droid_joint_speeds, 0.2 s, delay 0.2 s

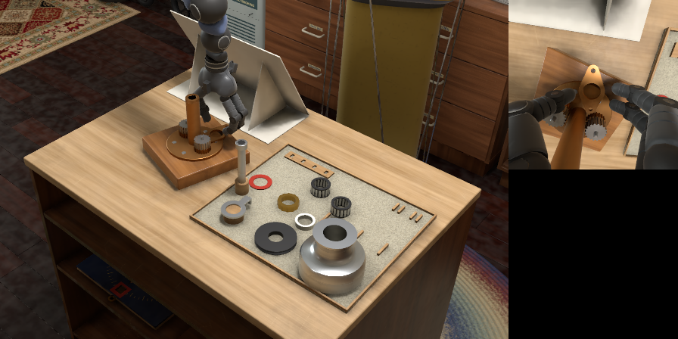R joints 94 64 -120 117 -66 -10 75, 583 -433 88, -1 0 -100, 42 91 -1, 58, tips 0 -41 168, 15 40 169, -15 39 169. Torso joints 839. Base. Camera 2101 -10 1175, -77 -16 -62, -21 98 0

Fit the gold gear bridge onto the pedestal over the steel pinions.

[0.00, 0.00, 0.00, -0.01, 0.00, 0.02, -0.01, 0.66, 0.000, 0.007, -0.011, 0.000, -0.003, -0.005, 0.000, -0.004, -0.005, 0.000, 0.000, 0.000, 0.00]
